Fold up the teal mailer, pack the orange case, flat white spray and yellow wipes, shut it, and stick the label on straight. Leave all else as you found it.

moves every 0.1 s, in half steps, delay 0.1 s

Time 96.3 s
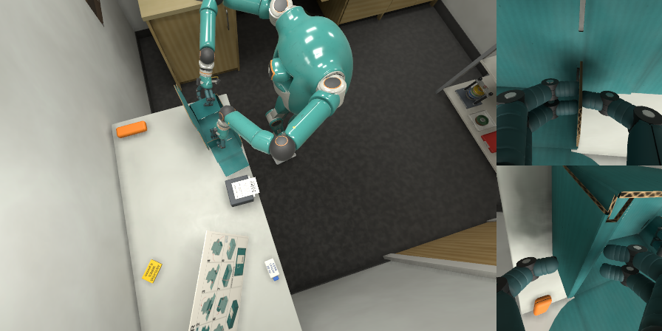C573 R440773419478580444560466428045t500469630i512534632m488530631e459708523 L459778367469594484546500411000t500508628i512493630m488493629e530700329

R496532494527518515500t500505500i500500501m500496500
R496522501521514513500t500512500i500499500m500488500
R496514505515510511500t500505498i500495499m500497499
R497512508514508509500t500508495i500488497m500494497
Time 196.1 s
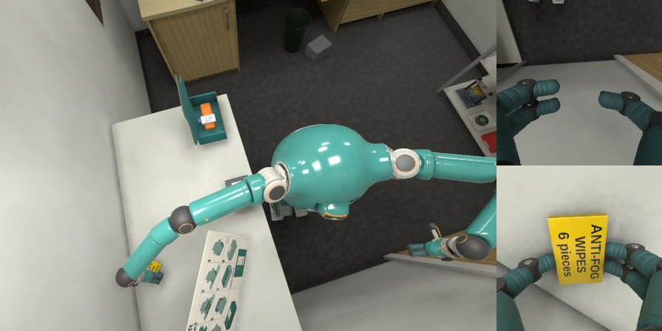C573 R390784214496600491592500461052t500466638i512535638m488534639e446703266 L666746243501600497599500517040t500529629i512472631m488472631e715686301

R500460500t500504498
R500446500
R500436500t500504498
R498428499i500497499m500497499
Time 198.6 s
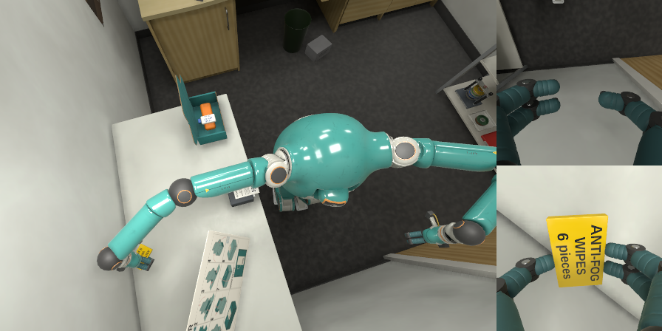C573 R390755235496600491591500459051t500466635i512534636m488534636e447692287 L666746256501600497599500514040t500529629i512472631m488472631e716686311

B443520485
B440521484
B438522484
B438522483
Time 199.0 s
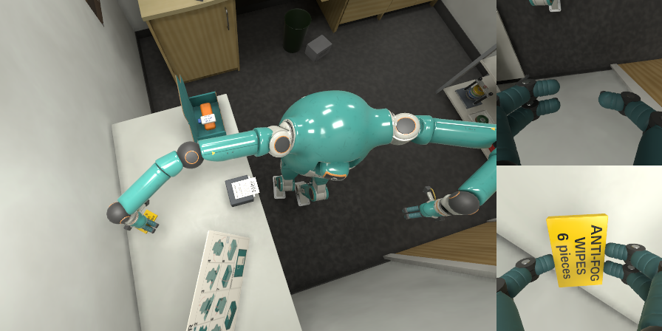C573 R392755276495599491589500454051t500466635i512534636m488534636e452692328 L668746282500600497600500509040t500529629i512472631m488472631e722686336

B440521484
B445519486
B450517487
B457515488
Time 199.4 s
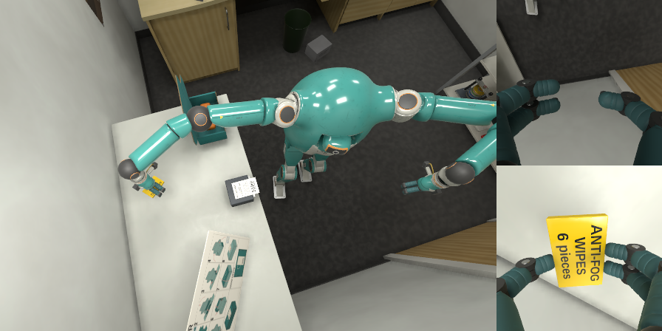C573 R395754311495599491586500450051t500466635i512534636m488534636e457692360 L672746304500600496600500505040t500529629i512472631m488472631e727686356

B464512490
B473509493
Ri500496498m500496498 B484506496
hold
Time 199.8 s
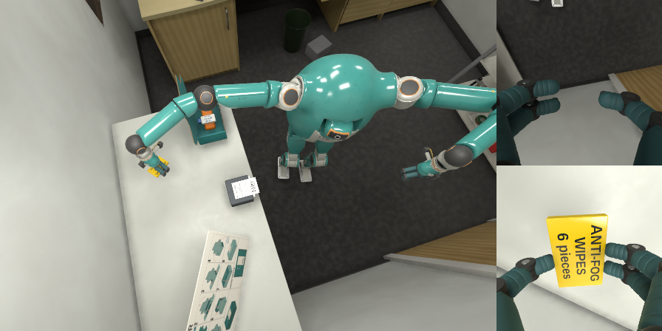C573 R397754328495599491585500448051t500466635i512534636m488534636e460691376 L674746316500600496600500502040t500529629i512472631m488472631e731686365

hold
hold
Rt500505498
hold
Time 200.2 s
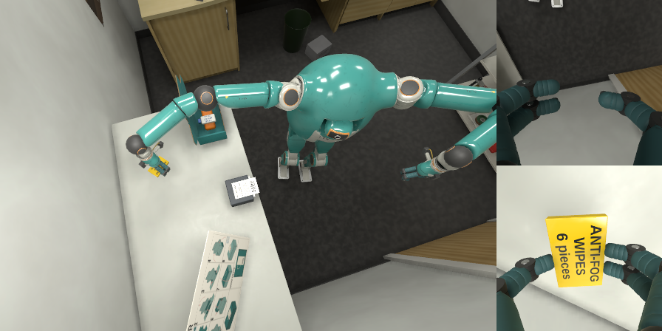C573 R397755327495600492585500448051t500465635i512533635m488533635e460692375 L673746314500600497600500502040t500529629i512472631m488472631e731686365

hold
hold
hold
R533496496500496500500
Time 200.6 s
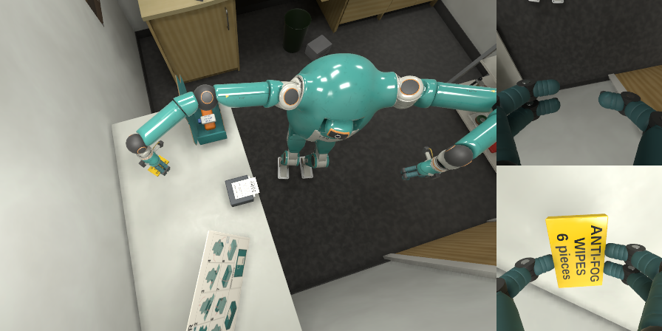C573 R397755327495599492585500448051t500466634i512534635m488533635e460692376 L673746315500600496600500502040t500529629i512472631m488472631e731686365

R568494493500492500500
R586490495500490500500
R596490492500490500500
R599490489500490500500
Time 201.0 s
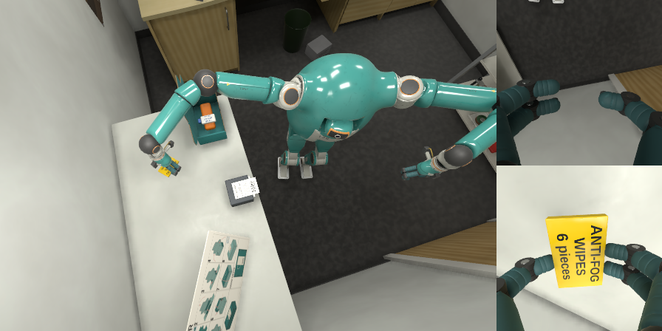C573 R414753326494599491589501454051t500466634i512534635m488533635e462681389 L673746315500600496600500502040t500529629i512472631m488472631e731686365

R601492488501488498500
R601492490499488497500
R599490489499488497500
R601490490501488498500
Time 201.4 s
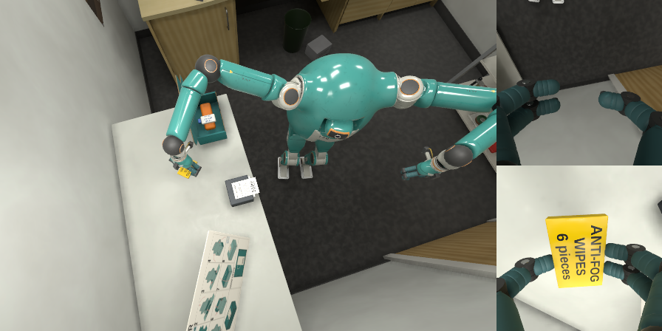C573 R437751323495599490592501462051t500466634i512534635m488533635e465675396 L673746315500600496600500502040t500529629i512472631m488472631e731686365

R601492490501488498500
R599490489501488498500
R599490489501488498500
R599490489501490498500
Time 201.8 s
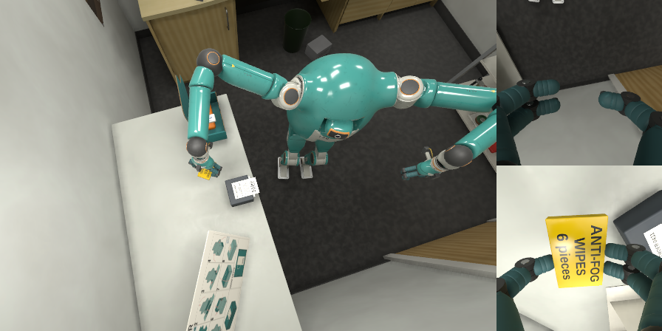C573 R459749321496599491595501470051t500466634i512534635m488533635e467673399 L673746315500600496600500502040t500529629i512472631m488472631e731686365

R601490488500490500500e496508494
R599492489500488500500e492514487
R599492489499488497500
R601490490499488497500
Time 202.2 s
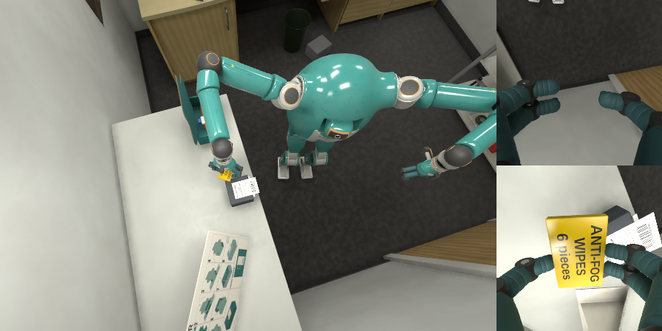C573 R481747319497599490598501478051t500466634i512534635m488533635e465675396 L673746315500600496600500502040t500529629i512472631m488472631e731686365

R601490488501488498500
R599492487501488498500
R599492489500490500500
R601490490500490500500
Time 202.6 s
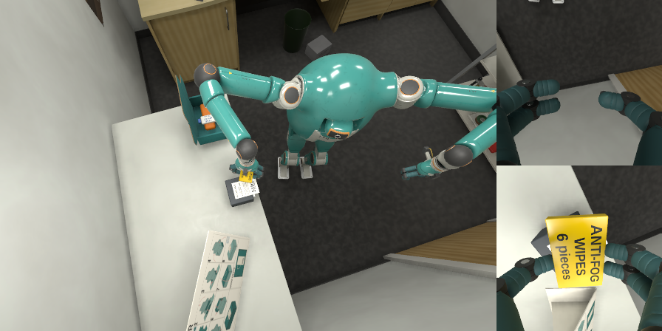C573 R503745316498599490599501487051t500466634i512534635m488533635e463681384 L673746315500600496600500502040t500529629i512472631m488472631e731686365

R601490490501488498500
R601492488501488498500
R599492487500488500500e520540391
R601490488500488500500
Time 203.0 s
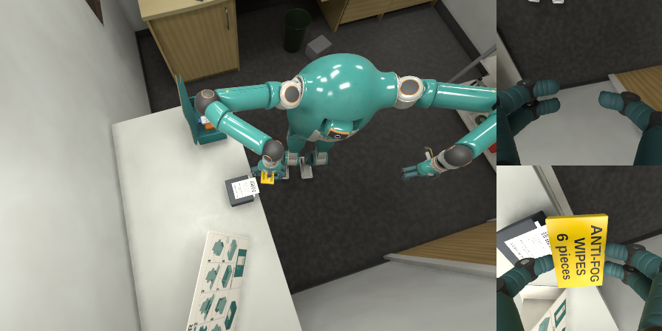C573 R526743314499599490600500495051t500466634i512534635m488533635e464690362 L673746315500600496600500502040t500529629i512472631m488472631e731686365

R601490490500488500500
R577494492501492498500
R535498497
R508500501
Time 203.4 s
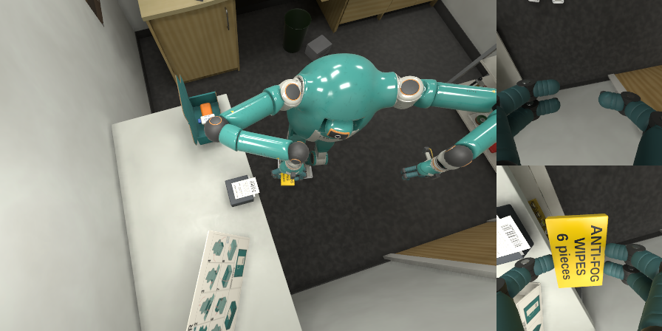C573 R542741312500599490600500501051t500466634i512534635m488533635e472695344 L674746315500600496600500502040t500529629i512472631m488472631e731686365

hold
hold
hold
hold
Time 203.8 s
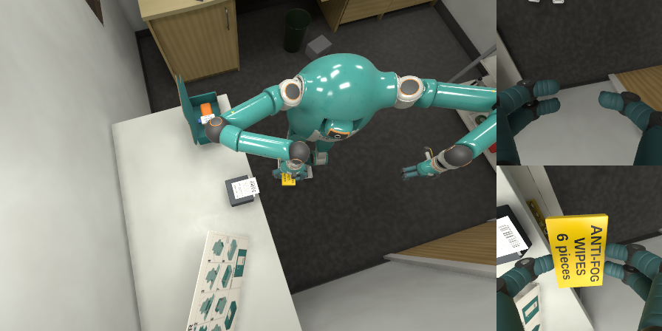C573 R542741313500599490600500501051t500466634i512534635m488533635e472695344 L673746315500600496600500502040t500529629i512472631m488472631e731686365

R499500497
hold
hold
hold
B500499498
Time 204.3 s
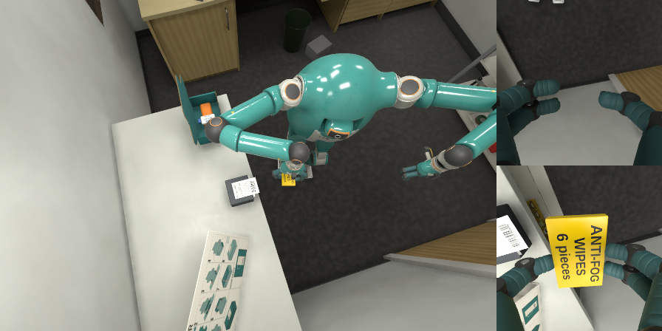C573 R541741312500599490600500501051t500466634i512534635m488533635e472695344 L673746315500600496600500502040t500529629i512472631m488472631e731686365

B500498493
B500496485
B500494477
B500492469
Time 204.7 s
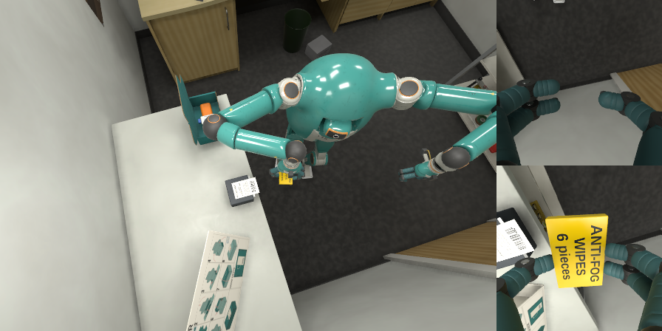C573 R536741315500599490600500497051t500466634i512534635m488533635e468695350 L668746312500600496600500498040t500529629i512472631m488472631e727686359

B499490462
B499487455
B499486449
R498500499 B499484443
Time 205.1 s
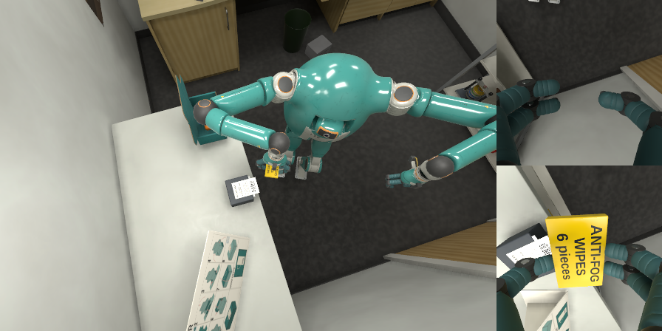C573 R520741324499599490599500484051t500466634i512534635m488533635e458695368 L650746303499600496599500485040t500529629i512472631m488472631e715686343

B499483437
B499482432
B498481428
B498480425
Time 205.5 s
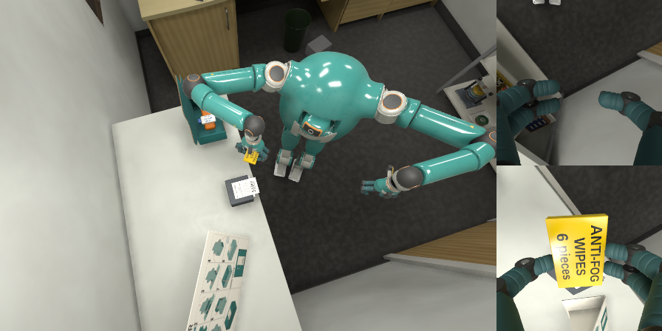C573 R498741342497599490593500464051t500466634i512534635m488533635e446695398 L621746295499600497594500465040t500529629i512472631m488472631e693686320

B498479422
B498478421
B498478419
B498478419
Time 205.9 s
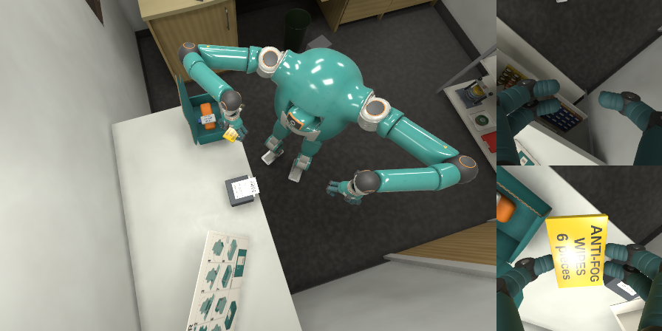C573 R477741370495599491582499442051t500466634i512534635m488533635e440695436 L585746294498600497582500443040t500529629i512472631m488472631e661686301

B498478418
B498478420
B498479422
B498480425
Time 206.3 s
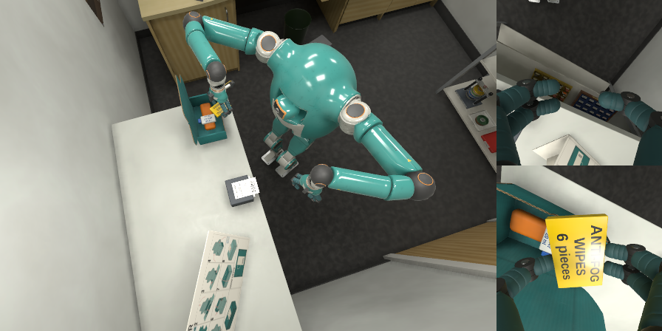C573 R464741402493599493565499424051t500466634i512534635m488533635e444695475 L550746302498600498565500424040t500529629i512472631m488472631e625686290

R502500501502500501500 B498481428
B498482432
B499483437
B499484442
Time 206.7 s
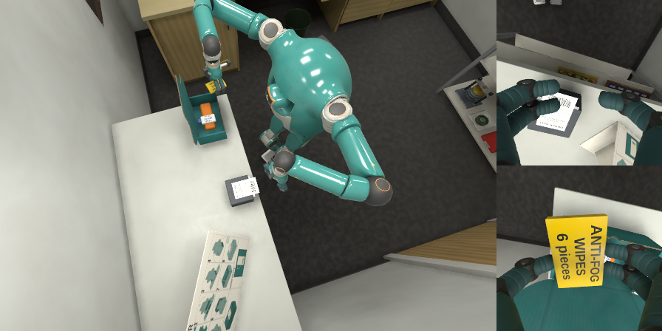C573 R459741431491599495547500412051t500466634i512534635m488533635e455695506 L522746315497600498548500412040t500529629i512472631m488472631e593686287

B499486449
B499488455
B500489461
B500491469
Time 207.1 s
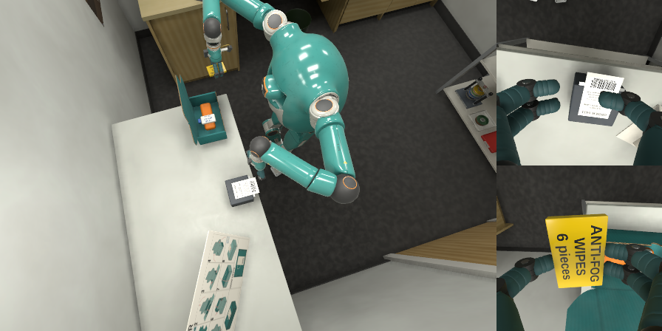C573 R459741451491599497534500406051t500466634i512534635m488533635e466695526 L505746327497600499535500406040t500529629i512472631m488472631e571686289

B500494477
B500496484
B500498492
hold
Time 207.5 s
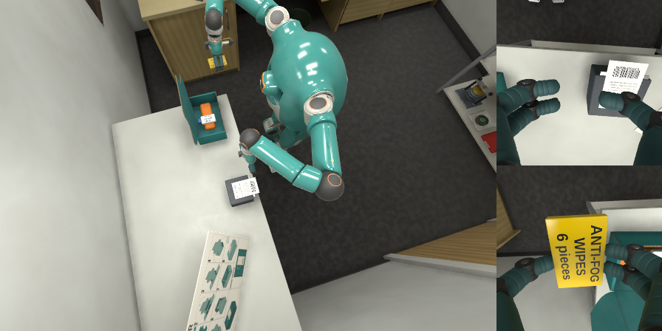C573 R460741458490600497529500404051t500466634i512534635m488533635e471695533 L499746332497600499530500405040t500529629i512472631m488472631e563686291

hold
R485494457
R469490416500502500500
R464494399
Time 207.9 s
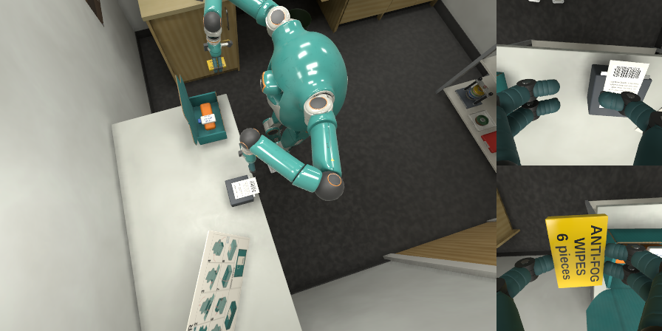C573 R457740449491600497529500404051t500466634i512534635m488533635e464697523 L500746332497600499530500405040t500529629i512472631m488472631e564686291

R466502400499502502500
R469518405499504502500
R469534409
R469552416499502502500
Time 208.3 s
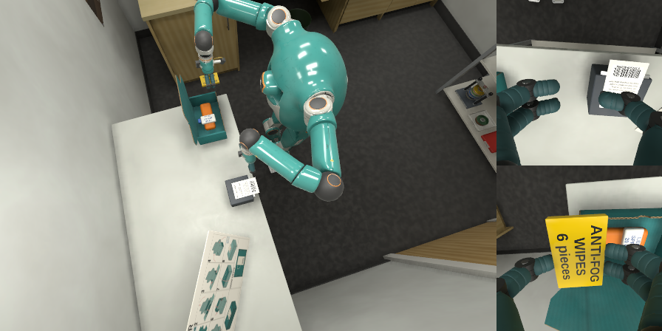C573 R450743430491600498527500404051t500466634i512534635m488533635e456700507 L499746332497600499530500405040t500529629i512472631m488472631e564686291

R472562421
R473568423499502502500
R475564430
R485540457497502501500
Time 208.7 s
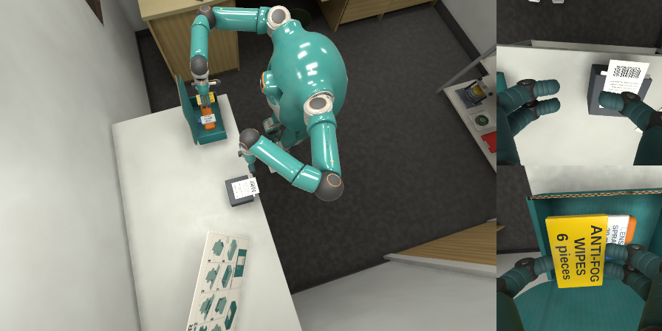C573 R444758411490600499525501403051t500466634i512534635m488533635e452709485 L499746332497600499530500405040t500529629i512472631m488472631e564686291

R494514485
hold
hold
hold
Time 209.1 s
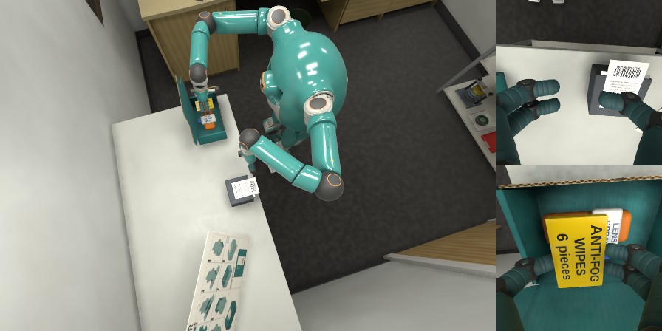C573 R443759409490599498525500403051t500466634i512534635m488533635e452710484 L499746332497600499530500405040t500529629i512472631m488472631e564686291

hold
R500526500e501508503
R500552500e501520503
R502558501
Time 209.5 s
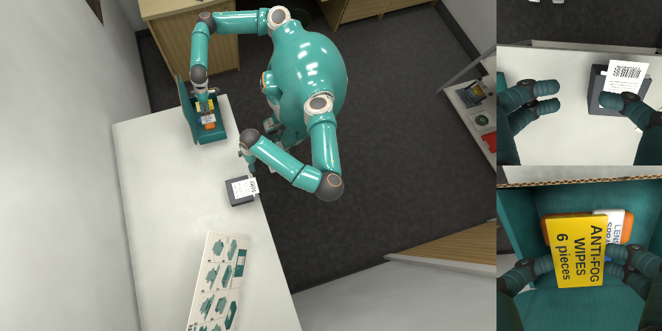C573 R443763409490599497525500403051t500466634i512534635m488533635e452711484 L499746332496600499530500405040t500529629i512472631m488472631e564686291

R500550500
R500536500
R500526500
R500520500
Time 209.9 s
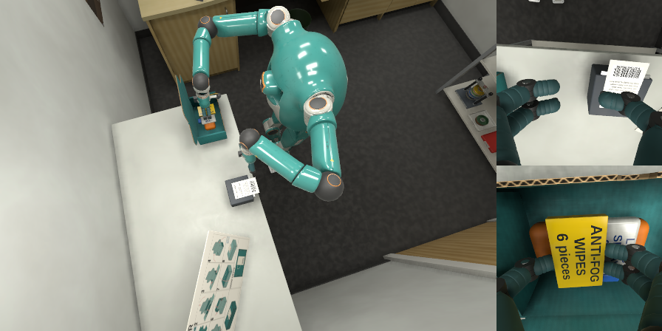C573 R443773409490599497525500403050t500465634i512533634m488533635e452717485 L499746332497600499530500405040t500529629i512472631m488472631e564686291

R499524502t500504498i500497499m500498499
Rt500502499i500500501m500499500
R500516506t500500501i500502504m500502503
R500514506t500499504i500502506m500503506
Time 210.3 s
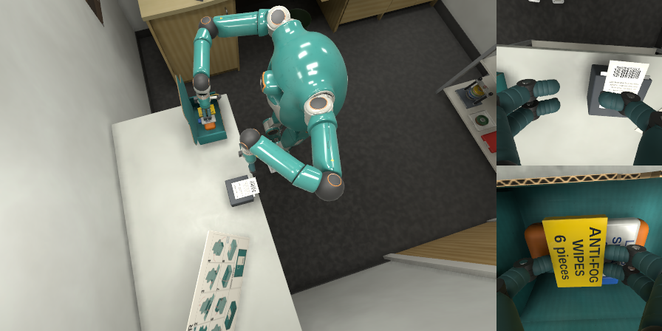C573 R443774408490599496525498403051t500464634i512532631m488532633e452717485 L500746332497600499530500405040t500529629i512472631m488472631e564686291

R501512504t500499505i500505509m500502506
R501512504t500498505m500503506
R501514504t500499502i500506507m500506506
R501516504t500499501i500507507m500507505
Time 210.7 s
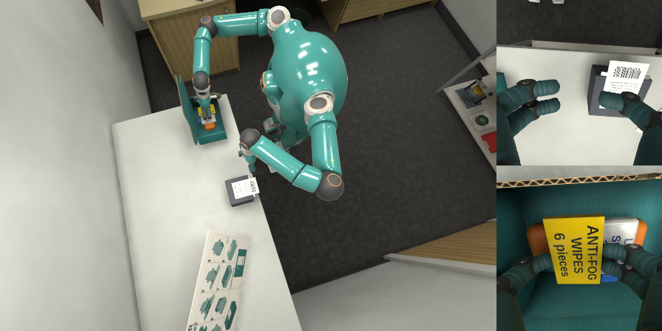C573 R443773409490599495525498403054t500461640i512532636m488532638e452717486 L500746332497600499530500405040t500529629i512472631m488472631e564686291

Rt500501500i500508507m500508505
Ri500509506m500509504
Rt500501500i500510506m500510504
Rt500499500i500511505m500510503
